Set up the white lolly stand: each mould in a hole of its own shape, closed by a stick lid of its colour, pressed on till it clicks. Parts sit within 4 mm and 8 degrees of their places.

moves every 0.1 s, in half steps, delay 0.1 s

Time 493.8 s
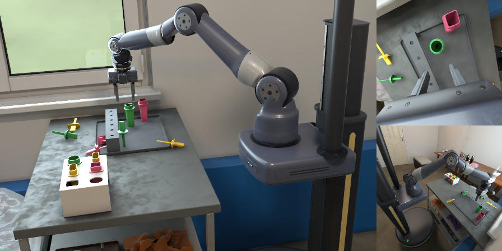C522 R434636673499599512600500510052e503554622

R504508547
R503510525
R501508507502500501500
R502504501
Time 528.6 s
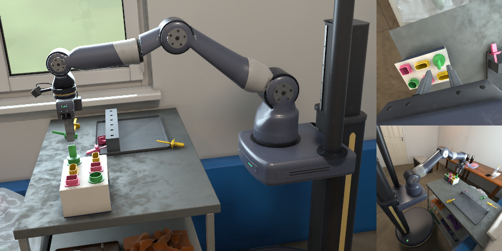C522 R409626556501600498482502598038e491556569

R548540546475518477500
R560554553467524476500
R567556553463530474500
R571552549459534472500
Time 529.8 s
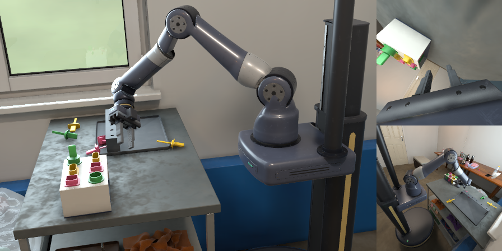C522 R445647582505557418562563548038e497552609

R539496538469552485500
R533496542469554487500
R533494546470558488500
R533496546473556487500
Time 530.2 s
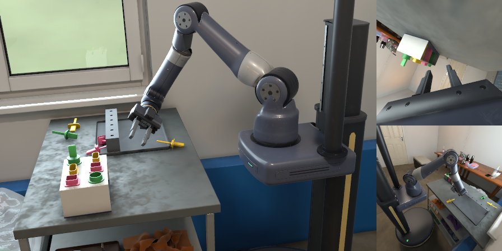C522 R453646591474536411579561502038e503551621

R536496549474558485500
R537498552474558485500
R539500553476556486500
R541502554478556485500
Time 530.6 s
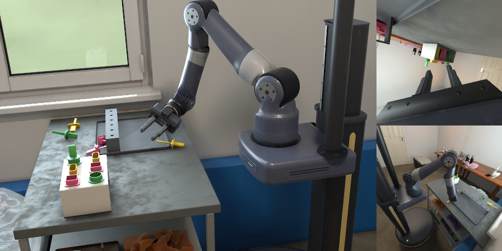C522 R461645602440524424575548455038e512550631

R546504556479558483500
R553506554479558483500
R559510550479556483500
R564512548478558480500
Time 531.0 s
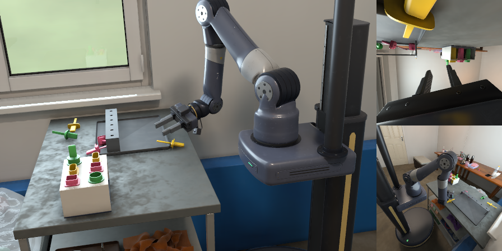C522 R471646614415522453552530420038e522549640

R569512543479558478500
R574516537481556479500
R575526529481550479500
R563538520483540482500
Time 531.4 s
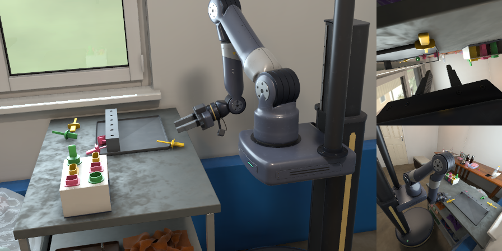C522 R486649624406531489515509402038e533549646

R541550510490526487500
R516550502496512494500
R498536499
R489520500
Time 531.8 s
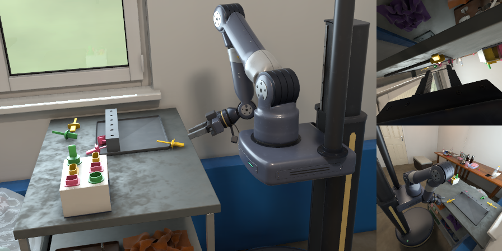C522 R496659627408540506494500400038e536559655

R492508499
R496502498
hold
hold
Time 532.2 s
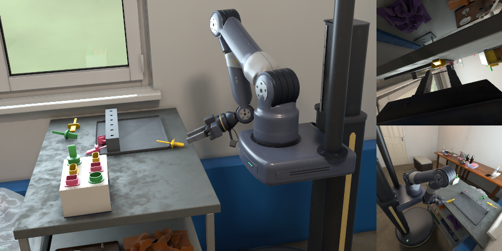C522 R494662627408540506494500400038e533562655

hold
hold
hold
R498500499
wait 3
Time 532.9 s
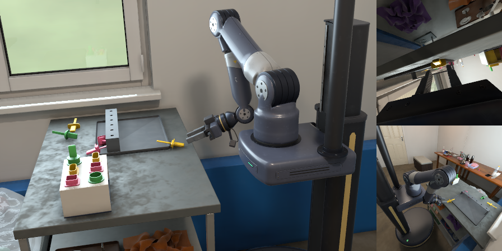C522 R494662627408540506494500400038e532562655

R488508504499502491500
R475516507500502485500
R466520508498500488500
R465520505500500494500
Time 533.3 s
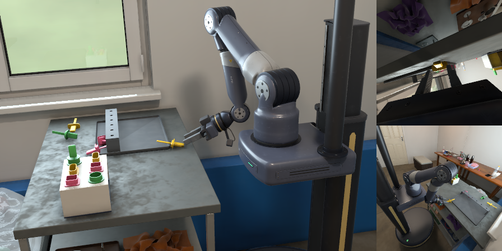C522 R491664628411545506493500400038e528559651

R471518503
R480512501
R491504501
hold
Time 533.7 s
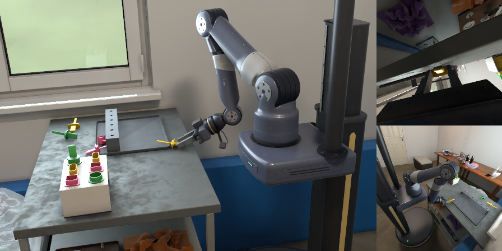C522 R485668629412547506493500400038e521560647

hold
R500500500500500500462
hold
hold
hold
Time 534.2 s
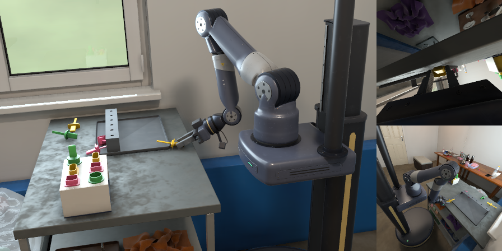C522 R484668629412547506493500400027e520560647

hold
R501498498
hold
R504496502
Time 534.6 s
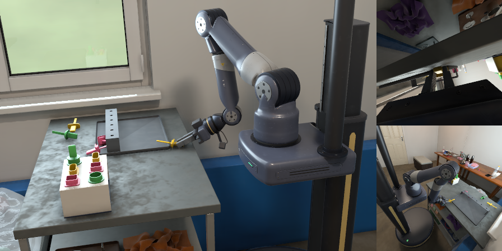C522 R484668629412547506493500400019e520560647

R509494504499498497500
R512494503500500496500
R513496501
R511496500499504497500
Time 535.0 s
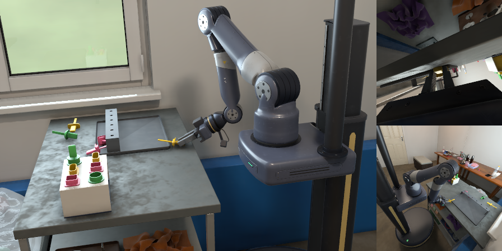C522 R486667630413549506493500400019e523558647

R510496502
R506496500500504500500
hold
hold
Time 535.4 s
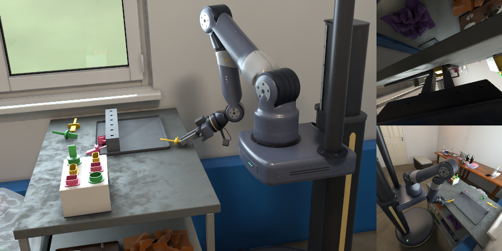C522 R488666630414550508491500400019e524557647

R500498500500502500500
hold
hold
R502498501
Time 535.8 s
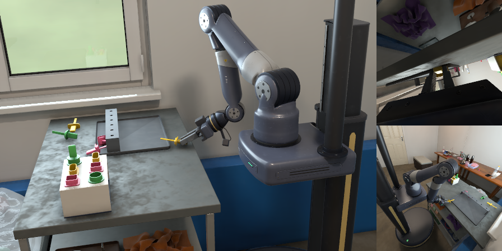C522 R488666630414550509489500401019e523557647

hold
R501498498
hold
hold
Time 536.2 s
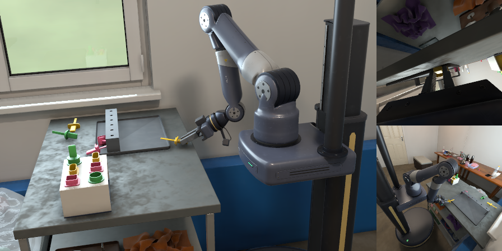C522 R488665630414550509489500401019e524557647

hold
R497472501
R494440500501498503500
R483416489503488503500
R471408477506478502500
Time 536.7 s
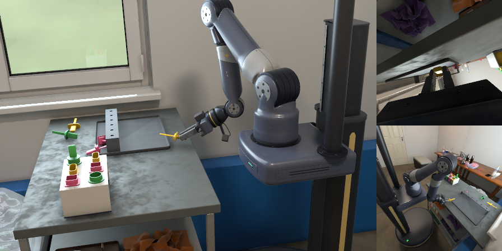C522 R487659630413549509490500401019e526549642

R457416458513462501500
R446432441519448501500
R441452433523440501500
R445472430527438503500
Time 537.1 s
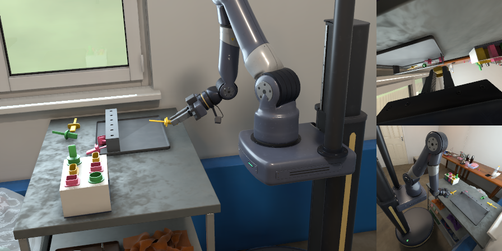C522 R480643623413548493511507401019e533529623

R451488430527438503500
R455496430529436503500
R459500431531436504500
R463502433533436503500
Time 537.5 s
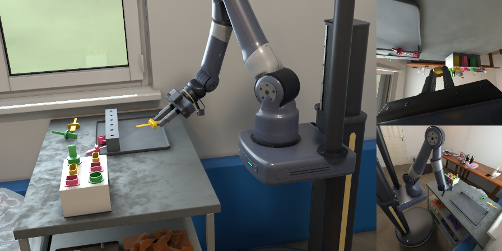C522 R467638606424553462559529424019e530526613

R467500439535438504500
R467498443536440506500
R468500448536442508500
R467498450539440510500
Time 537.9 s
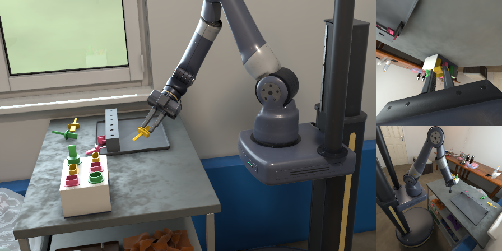C522 R460638594443563447582544463019e525526605

R463494454540442512500
R459490457542444513500
R455486458543444516500
R449480455544444520500
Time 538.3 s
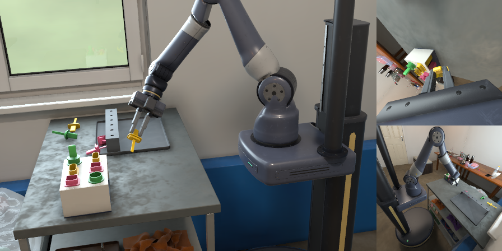C522 R451637582464577448581554523019e522526596

R444472453545446523500
R441464454544450525500
R436456450543450526500
R434448445542452528500
